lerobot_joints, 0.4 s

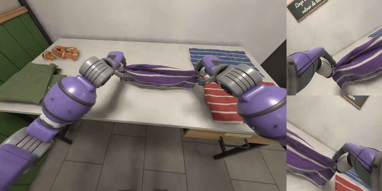R joints 48 50 -23 123 13 -64 51, 569 -251 939, 45 1 -89, 89 -9 45, 0, tips 14 48 121, 23 56 125, 4 57 125, -13 52 122. L joints 61 29 -37 115 6 -70 44, 600 96 939, 44 -9 -89, -89 7 -45, 0, tips 14 -48 120, 21 -61 126, 4 -61 126, -13 -53 122. Torso joints 406. Base. Head 0 52. Camera 171 0 1279, 62 0 -79, 0 -100 0
{"right_j1.pos": 47.7, "right_j2.pos": 49.9, "right_j3.pos": -23.1, "right_j4.pos": 122.8, "right_j5.pos": 13.2, "right_j6.pos": -64.0, "right_j7.pos": 50.6, "right_grip.pos": 0, "right_thumb_x.pos": 13.7, "right_thumb_y.pos": 48.5, "right_thumb_z.pos": 120.7, "right_index_x.pos": 22.5, "right_index_y.pos": 56.4, "right_index_z.pos": 124.9, "right_middle_x.pos": 4.1, "right_middle_y.pos": 57.5, "right_middle_z.pos": 124.6, "right_ring_x.pos": -12.5, "right_ring_y.pos": 52.2, "right_ring_z.pos": 121.6, "left_j1.pos": 60.9, "left_j2.pos": 28.8, "left_j3.pos": -37.3, "left_j4.pos": 115.4, "left_j5.pos": 5.9, "left_j6.pos": -69.6, "left_j7.pos": 44.1, "left_grip.pos": 0, "left_thumb_x.pos": 14.5, "left_thumb_y.pos": -48.4, "left_thumb_z.pos": 120.1, "left_index_x.pos": 20.9, "left_index_y.pos": -60.5, "left_index_z.pos": 125.6, "left_middle_x.pos": 3.9, "left_middle_y.pos": -61.0, "left_middle_z.pos": 125.8, "left_ring_x.pos": -12.6, "left_ring_y.pos": -53.4, "left_ring_z.pos": 122.0, "t1.pos": 406.3, "forward.pos": 0.0, "left.pos": 0.0, "turn_left.pos": 0.0, "pan.pos": 0.0, "tilt.pos": 52.0}

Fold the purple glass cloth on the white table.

{"right_j1.pos": 35.6, "right_j2.pos": 47.9, "right_j3.pos": -21.2, "right_j4.pos": 123.2, "right_j5.pos": -1.2, "right_j6.pos": -54.3, "right_j7.pos": 56.1, "right_grip.pos": 0, "right_thumb_x.pos": 20.6, "right_thumb_y.pos": 77.6, "right_thumb_z.pos": 102.3, "right_index_x.pos": 19.3, "right_index_y.pos": 34.0, "right_index_z.pos": 113.8, "right_middle_x.pos": 4.8, "right_middle_y.pos": 45.9, "right_middle_z.pos": 119.3, "right_ring_x.pos": -12.6, "right_ring_y.pos": 52.2, "right_ring_z.pos": 121.6, "left_j1.pos": 51.7, "left_j2.pos": 30.4, "left_j3.pos": -38.7, "left_j4.pos": 116.3, "left_j5.pos": -5.5, "left_j6.pos": -60.2, "left_j7.pos": 49.9, "left_grip.pos": 0, "left_thumb_x.pos": 20.6, "left_thumb_y.pos": -76.2, "left_thumb_z.pos": 102.9, "left_index_x.pos": 19.8, "left_index_y.pos": -35.6, "left_index_z.pos": 114.5, "left_middle_x.pos": 5.0, "left_middle_y.pos": -46.0, "left_middle_z.pos": 118.8, "left_ring_x.pos": -12.6, "left_ring_y.pos": -53.2, "left_ring_z.pos": 121.9, "t1.pos": 405.9, "forward.pos": 0.0, "left.pos": 0.0, "turn_left.pos": 0.0, "pan.pos": 0.0, "tilt.pos": 52.1}
